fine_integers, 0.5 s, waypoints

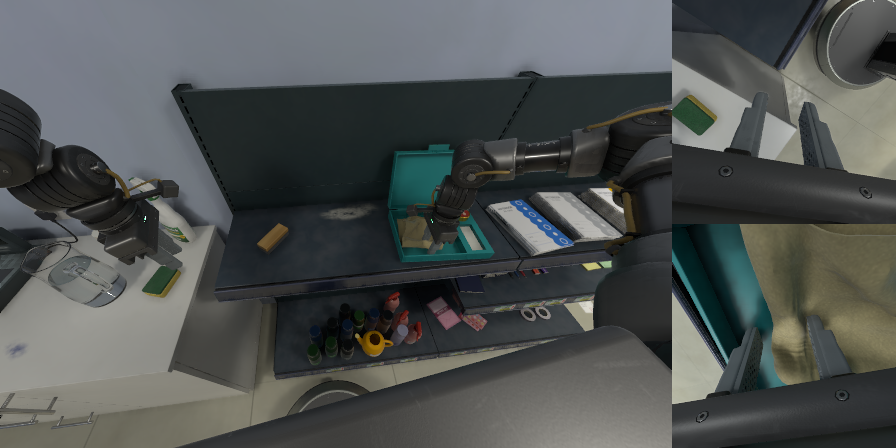R 464 -385 19, 1 0 -100, 99 -17 1, 42. L 448 254 187, 3 -14 -99, -97 -24 0, 30. Base. Head -13 49. Camera 126 -17 577, 65 -14 -75, -22 -98 0
46412,-38490,1912,24013,20178,53,4209,44759,25447,18702,23948,-18833,1700,3010,0,0,0,-2182,8488

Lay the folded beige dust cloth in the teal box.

46628,-37514,5912,24035,20208,13,5618,44856,25502,18666,23946,-18831,1691,3010,1,0,-5,-2175,8483
